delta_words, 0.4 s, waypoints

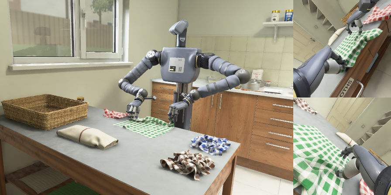R -68 435 1383, -15 92 -37, -36 -40 -84, 50, tips 15 15 124, 24 79 126, 7 80 125, -10 41 66, -22 40 59. L 174 420 1357, -28 95 -13, 86 31 41, 0, tips 14 -45 124, 24 -48 125, 6 -51 125, -10 -43 56, -22 -42 51. Base. Camera 463, 1 21 98, 100 -4 0

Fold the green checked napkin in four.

R left 3 up 1 near 2 tipaway 0 close 3t499503500i500500500r500500500l500500499 L left 1 down 1 near 1 tipaway 0t507463478i493518491m497519488r500500500l500500500 B500500500
